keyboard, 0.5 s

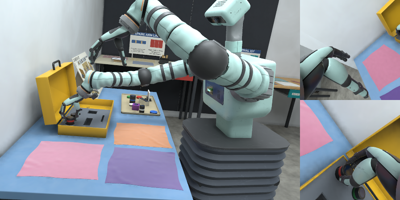R -310 420 1043, -1 100 0, -96 -1 -27, 26, tips 13 18 104, 18 57 105, 3 57 105. L -118 117 792, 0 100 0, 99 0 17, 81, tips 13 10 103, 18 -89 104, 3 -90 105. Base. Camera 488, 3 28 96, 99 -11 0

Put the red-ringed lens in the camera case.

R> f11 x15
